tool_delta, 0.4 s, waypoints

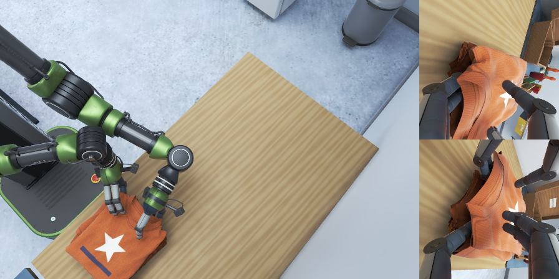R -260 1014 166, 18 61 -77, -3 -78 -63, 38, tips 0 -26 144, 12 30 146, -12 30 147. L -182 1013 96, -34 70 -62, -38 -71 -59, 43, tips 0 31 145, 12 -30 146, -12 -29 146. Base. Camera 1102, 0 94 35, 100 -1 0

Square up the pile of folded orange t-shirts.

R500503499500500500516t500483502i500499500m500499500 L500501497500500500507t500500500i500494501m500492501 B500500500
